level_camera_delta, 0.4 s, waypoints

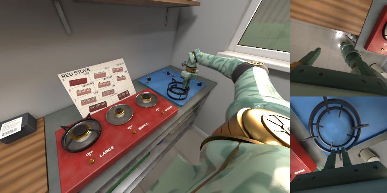R 298 400 598, 0 100 0, 88 0 47, 20. L -457 236 -96, 0 100 0, 76 0 65, 110. Base. Head -41 40. Camera 519, 0 64 77, 100 0 0

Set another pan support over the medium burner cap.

R500503500500500500500 L500500500 B500500500
